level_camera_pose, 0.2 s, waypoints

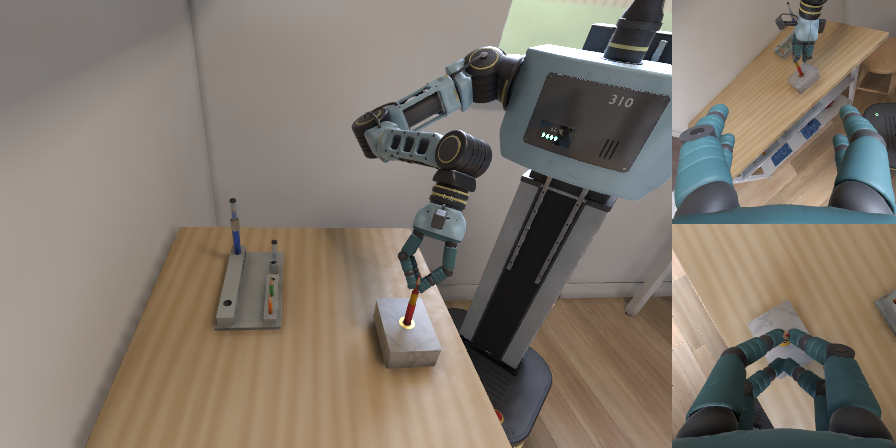R 177 417 460, -22 88 -43, -91 -2 41, 0, tips 19 -5 131, 19 10 131, -19 4 130, -19 -5 130. L 474 231 311, -81 57 16, 46 43 78, 112, tips 19 66 131, 19 -66 131, -19 -66 131, -19 66 131. Base. Camera 551, 4 56 83, 100 -8 0
R544604365478588457409498541000t500500500i500500500m500500500r500500500 L619558328419557516546543578112t500500500i500500500m500500500r500500500 B500500500

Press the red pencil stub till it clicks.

Rt500533474i500453455m500459459r500542457
